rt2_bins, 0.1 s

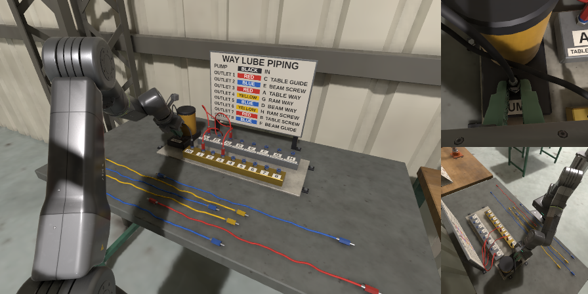R 709 294 867, 54 3 -84, 6 -100 0, 13. Base. Camera 27 -307 1356, 74 42 -53, 49 -87 0

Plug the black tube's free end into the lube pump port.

0 128 128 128 128 128 128 198 128 128 128
